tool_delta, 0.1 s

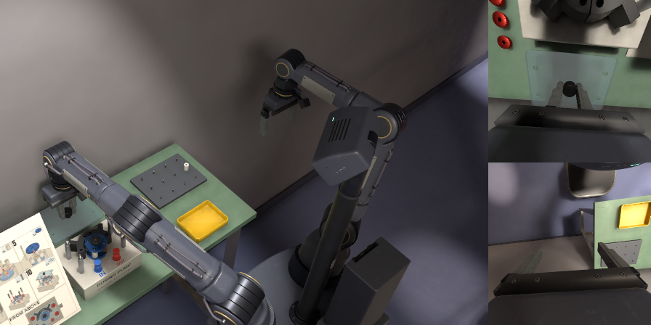R 253 1223 1398, 0 100 0, -74 0 -67, 110. L -335 1407 1141, 0 100 0, -72 0 -70, 25. Base. Camera 1479, 9 71 70, 99 -12 0

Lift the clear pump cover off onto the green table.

R500500500 L501500536500500500475 B500500500
